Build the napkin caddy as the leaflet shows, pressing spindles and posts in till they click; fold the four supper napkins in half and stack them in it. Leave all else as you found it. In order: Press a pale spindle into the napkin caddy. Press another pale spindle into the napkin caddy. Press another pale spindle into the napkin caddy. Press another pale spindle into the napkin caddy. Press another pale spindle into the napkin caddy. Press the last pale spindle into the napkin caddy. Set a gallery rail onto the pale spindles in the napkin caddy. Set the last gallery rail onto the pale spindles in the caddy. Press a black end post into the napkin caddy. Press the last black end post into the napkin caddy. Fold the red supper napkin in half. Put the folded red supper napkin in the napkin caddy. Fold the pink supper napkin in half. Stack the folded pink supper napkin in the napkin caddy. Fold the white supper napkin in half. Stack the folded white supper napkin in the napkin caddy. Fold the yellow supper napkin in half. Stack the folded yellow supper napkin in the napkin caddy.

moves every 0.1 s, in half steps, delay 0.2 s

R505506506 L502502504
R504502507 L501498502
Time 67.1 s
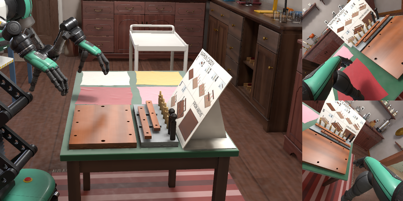C520 R417612575501600500599499486096t515488623i521606624m504606625r487607622l472604602e323521566 L439625682501600500401501513096t515512623i521394624m504394625r487393622l472396602e377628746

R504488504e470504490 L503486501e499486476
R504472504e462508479 L503472501e490470471
R505460506e464498478 L503458501499500498500e488456472
R504456507e468490485 L501452502e493454472
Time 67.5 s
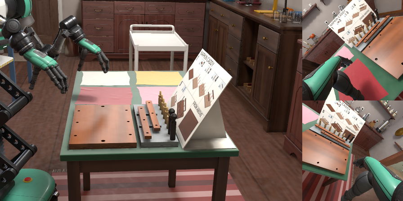C520 R417608576501600500599499487096t515488623i521606624m504606625r487607622l472604602e320523563 L439621682501600500401501513096t515512623i521394624m504394625r487393622l472396602e375625744

R506456508e469484491 L502456504e495454473
R509462509e474478493 L504464504e494456476
R511464508e475476495 L505464502e494456476
R510466506e476472497 L504462503e495454478
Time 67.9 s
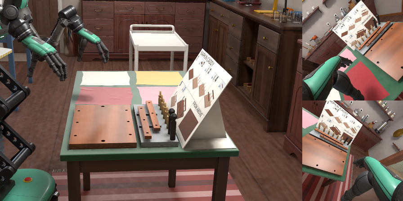C520 R416598576501600501599499486096t515488623i521606624m504606625r487607622l472604602e317523560 L438612682502600500401502513096t515512623i521394624m504394625r487393622l472396602e374618742

R508466507500498500500e477470498 L502466504e495456480
R507468510e478468500 L504468503e495458480
R510468511e480466501 L504468503e495458478
R511470508e480462501 L504468503501500502500e495458478
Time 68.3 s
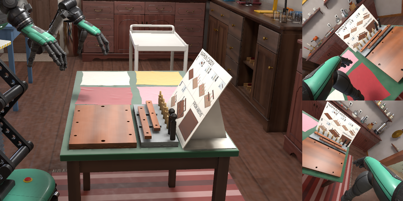C520 R416588576502600501599498487096t515488623i521606624m504606625r487607622l472604602e316521557 L439602682502600500401501513096t515512623i521394624m504394625r487393622l472396602e371606740

R511468508e480460501 L504468503e494458476
R511472508499498503500e483460502 L503472501e491460478
R509484509e483458502 L503482501e486464480
R509498509e482462505 Le487480479
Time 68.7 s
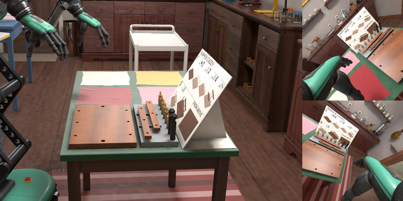C520 R417581576502600501599499487096t515488623i521606624m504606625r487607622l472604602e315520555 L439595682501600500401501513096t515512623i521394624m504394625r487393622l472396602e370600739

hold
L504508503
hold
hold
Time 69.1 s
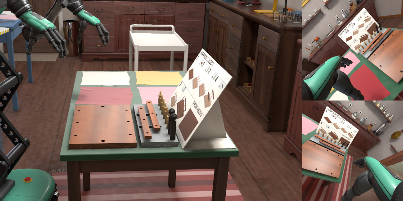C520 R417580576501600501599499487096t515488623i521606624m504606625r487607622l472604602e315520554 L438593682501600500401501513096t515512623i521394624m504394625r487393622l472396602e367596738

hold
B505496506
B514489516
B523481526
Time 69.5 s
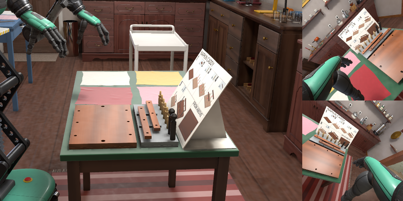C520 R417579576501600500599499488096t515488623i521606624m504606625r487607622l472604602e317520554 L439593683501600500401501513096t515512623i521394624m504394625r487393622l472396602e368596738

B531476535
B536472542
B538470545
B538471544
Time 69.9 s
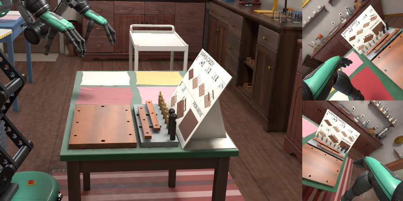C520 R435580574501600501600499495096t515488623i521606624m504606625r487607622l472604602e333521546 L448593682501600500400501504096t515512623i521394624m504394625r487393622l472396602e372596733

B539475545
R526514494 B531478535
B521482525
R521506492 B511488513
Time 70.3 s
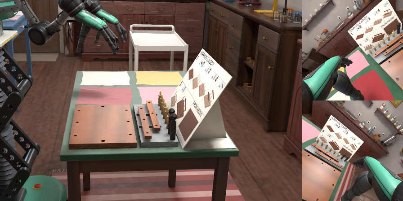C520 R460578579501600500600499508096t515488623i521606624m504606625r487607622l472604602e366522534 L460592688501600499400501492096t515512623i521394624m504394625r487393622l472396602e381595723

R500490509498498496500
hold
R499486521
hold
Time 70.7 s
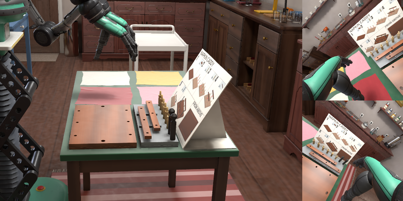C520 R470580576500600501599499512096t515488623i521606624m504606625r487607622l472604602e379523530 L465593685501600501401501488096t515512623i521394624m504394625r487393622l472396602e385594719

hold
hold
hold
R507494510
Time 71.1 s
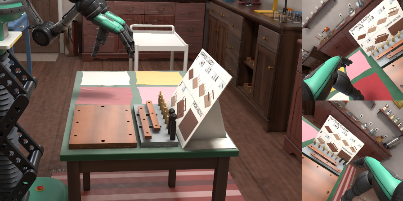C520 R471580576500600501599500512096t515488623i521606624m504606625r487607622l472604602e379523531 L466593685501600500401501488096t515512623i521394624m504394625r487393622l472396602e385595719

hold
hold
R515504503e471442504
Ri501500500r500492501l500499501
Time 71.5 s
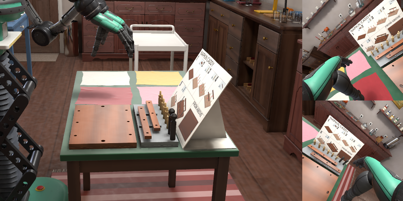C520 R470579577501600501599499512096t515488623i521606624m504606625r487607622l472604602e379524531 L465593686501600500401501488096t515512623i521394624m504394625r487393622l472396602e385595719

Ri502500500m501500500r500462496l502480507
Ri502500500m502500500r502437471l505448498
Rm502500500r502448450l507438471 L501502502
Rr502475452l505460452
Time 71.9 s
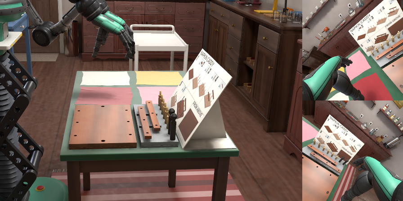C520 R470580576501600501599499512096t515488623i523605624m505606625r488564615l474579609e379524530 L465593685501600500401501488096t515512623i521394624m504394625r487393622l472396602e385595719

Rr501496474l502488464
Rl500501483 L506504499
hold
R514502511t500505501i500491501m500494500r500500499l500500497 L504504503
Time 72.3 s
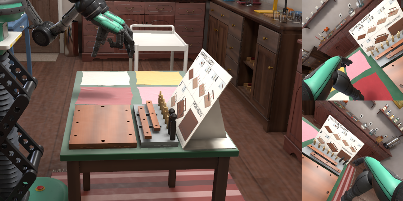C520 R470580576501600501599499512096t515488623i523606624m506606625r490540568l479538563e379524531 L465593685501600500401501488096t515512623i521394624m504394625r487393622l472396602e385595719

R519508520t500511501i500486501m500489500 L502502508e485504519
R527516531t500511501i501486500m500488500 L499502516e484502535
R534524545500500500500t500513500i501489500m500488500 L497504524e484500548
R540532556t500512500i500488500m500488500 L496506531e481498555
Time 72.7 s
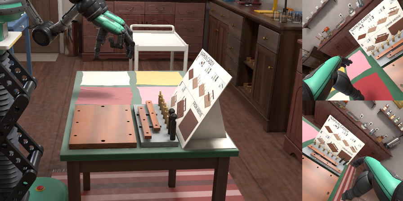C520 R472582579500600501599500512081t515498624i523592625m506596625r490540566l478539560e381531531 L464593687501600500401501488096t515512623i521394624m504394625r487393622l472396602e385594722

R541536560499502498500t500513500i500487500m500488500 L495504534e477498552
R541536560t500513500i500489500m500488500 L494502537
R540538561497502499500t500511500i500495500m500489500 L492504538
R538538562t500503500i500497500m500495500 L492504538
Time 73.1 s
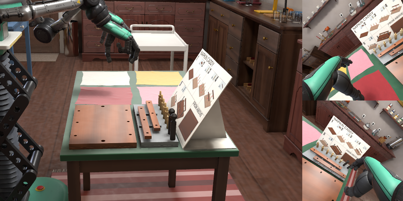C520 R477588591500600501599500512054t515511624i524578625m506583625r490540566l478539560e389548536 L462593693501600501401501488096t515512623i521394624m504394625r487393622l472396602e384593730

R536540562t500502500i500499500m500497500 L492504538
R536540562i500498500 L492504538
R537540564t500507499i500496499m500496499r500501498l501501498 L492504538
R537540564500500500500t500501500i500499500m500499500r500501500l501500500 L492504538
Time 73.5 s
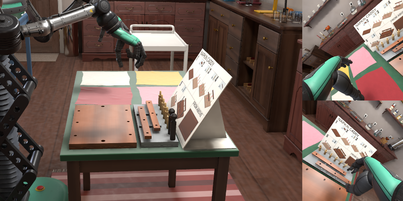C520 R484596604500600500599500512042t515518624i524574625m506575625r490540566l478539560e400562546 L460593701501600501401501488096t515512623i521394624m504394625r487393622l472396602e380593735

R537540564i500502500 L494504537
R537540564r500500501l500500501 L494504537
R537540564t500499500m500501500 L492504538
R537540564 L492504538
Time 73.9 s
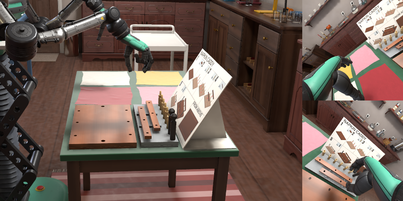C520 R491604618499600500599501512038t515520624i524573625m506573625r490540566l479539559e408569558 L457593709501600500401501488096t515512623i521394624m504394625r487393622l472396602e375593740

R537540564 L492504538498500501500
R537540564 L494504537
R537540564 L494504537
R540540565 L492504538
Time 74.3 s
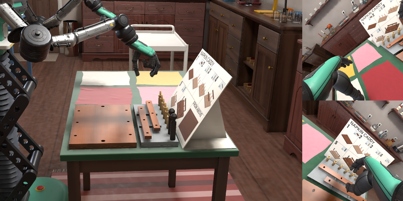C520 R498613634499600500599501512040t515519624i524574625m506574625r490540566l479539560e416574575 L454594718501600500401501489096t515512623i521394624m504394625r487393622l472396602e369593745

R540542565 L492504538
R539542568 L492502538
R541542567 L492504538
R541540562 L493504535
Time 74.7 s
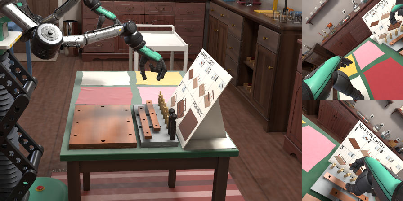C520 R505621648499600500599501512040t515519624i524574625m506574625r490540566l479539560e421575590 L452594726500600500401500489096t515512623i521394624m504394625r487393622l472396602e365592748

R538536557 L495504530
R532530546 L498504523
R525522532 L499504516
R519514520 L502504508
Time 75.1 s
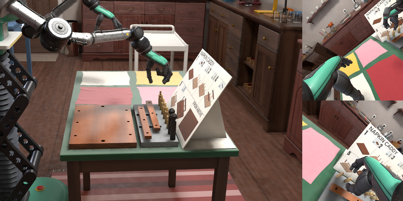C520 R511628659499600500599501512040t515519624i524574625m506574625r490540566l479539560e425572605 L450594733500600500401500489096t515512623i521394624m504394625r487393622l472396602e361591750

L504502503
hold
hold
R511508504
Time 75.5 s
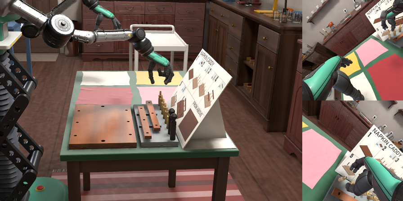C520 R512629661500600500599500512040t515519624i524574625m506574625r490540566l479539560e425571608 L449594734500600500401500489096t515512623i521394624m504394625r487393622l472396602e360591751

hold
hold
L504504500
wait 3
R515510503 L509506500
R517510503
R514508502
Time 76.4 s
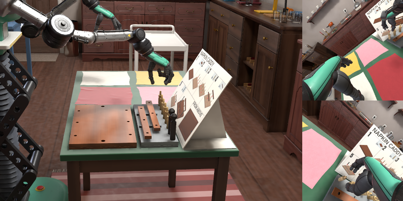C520 R512629661500600500599500512040t515519624i524574625m506574625r490540566l479539560e425571609 L449594734500600500401500489096t515512623i521394624m504394625r487393622l472396602e360591751

R512508501498502501500 L506504499
hold
hold
R513516500t500501500
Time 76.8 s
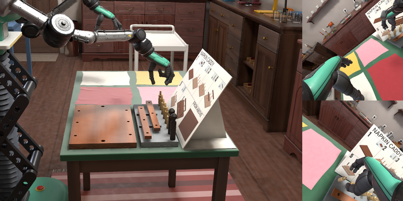C520 R513629661500600500599500511040t515519624i524574625m506574625r490540566l479539560e425570609 L450594734500600500401500489096t515512623i521394624m504394625r487393622l472396602e361591751

R515524499t500507499i500497500m500497499r500500499l500500499
R516534496t500502500i500498500m500498500l501500500
R517544494t500504500m500498500
R516554492499504503500t501511498i499495499m500495499r500500498l500500498
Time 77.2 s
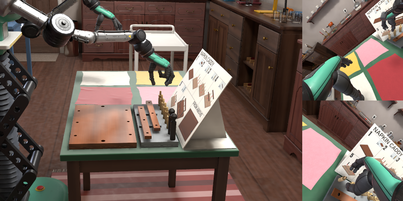C520 R513630661500600500599500511037t515521624i524574625m506573625r490540566l479539559e425570610 L450594734500600500401500489096t515512623i521394624m504394625r487393622l472396602e361591751

R516560487497504504500t500502500i500499500m500499500r500500501l499500500
R517564480t500496501r500500501l500500501
R515570477496506504500m500502501
R516570474
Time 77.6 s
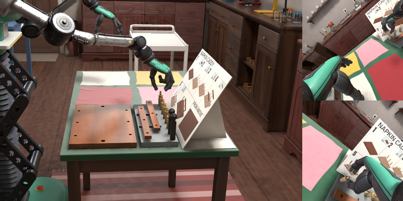C520 R514637661500600500599500511025t516529623i523570625m506569624r490540565l479539558e425570614 L450594734500600500401500489096t515512623i521394624m504394625r487393622l472396602e361591751

R515564472
R517558471
R517552471
R519544475
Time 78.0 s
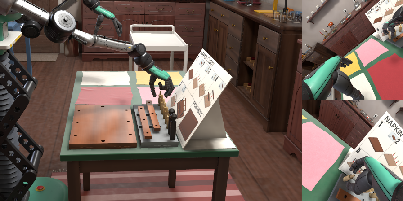C520 R514644662501600501599499512033t515522625i524571625m506571625r490540566l479539560e425569619 L450594734500600500401500489096t515512623i521394624m504394625r487393622l472396602e361591751

R518542473
hold
hold
hold
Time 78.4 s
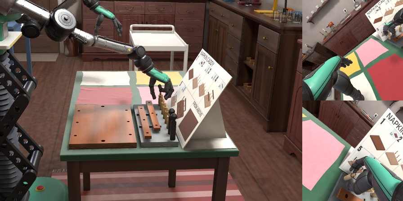C520 R513646661501600500599499511034t515522625i524571625m506571625r490540566l479539560e425568621 L450594734500600500401500489096t515512623i521394624m504394625r487393622l472396602e361591751

hold
R520540478496506504500
hold
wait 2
L504504500
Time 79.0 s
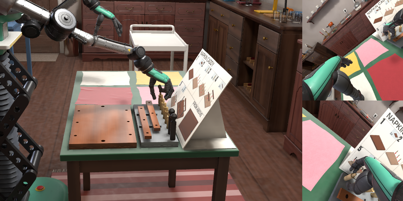C520 R514646661502600501599498511034t515522625i524571625m506571625r490540566l479539560e425568622 L450594734500600500401500489096t515512623i521394624m504394625r487393622l472396602e361591751

R519538475e495540442 L504512500e472506507
R520534477495504507500e496556430 L504522500e474516511
R517534480e495568424 L504532500e474526511
R517530480496504506500e497572423 L505534502e476532510
R515524486e494568427 L505534502e476530510
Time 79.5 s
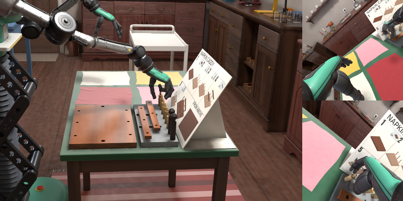C520 R514646662501600501599499512034t515522625i524571625m506571625r490540566l479539560e425570619 L450597734500600500401500489096t515512623i521394624m504394625r487393622l472396602e360593751

R514516493499502503500e494558436 L504530500e476526510
Re494546445 L504522500e477520507
R512510501 Le477508507
hold
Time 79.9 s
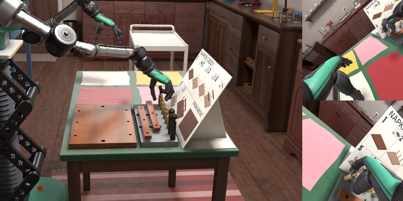C520 R514647661500600500599500511034t515522625i524571625m506571625r490540566l479539560e426581611 L450604734500600500401500489096t515512623i521394624m504394625r487393622l472396602e360600753

hold
hold
hold
hold
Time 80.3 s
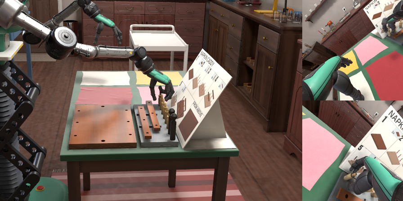C520 R514647661500600500599500511034t515522625i524571625m506571625r490540566l479539560e426582611 L450604734500600500401500489096t515512623i521394624m504394625r487393622l472396602e360600754

R514516502
R516520501
R515520499
hold
hold
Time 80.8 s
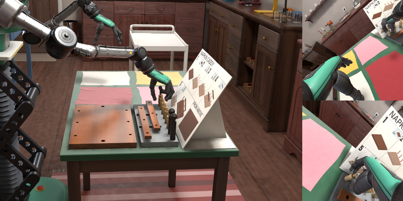C520 R514647662500600500599500511034t515522625i524571625m506571625r490540566l479539560e426582612 L450604734500600500401500489096t515512623i521394624m504394625r487393622l472396602e360600754

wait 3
R513514498
R511510499
R511508499
hold
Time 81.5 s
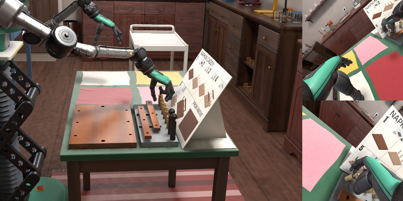C520 R514648662500600500599500511034t515522625i524571625m506571625r490540566l479539560e426582612 L450604734500600500401500489096t515512623i521394624m504394625r487393622l472396602e360600754

hold
hold
Rt500507500i500496500m500495500
hold
Rt500506500i500496500m500495500
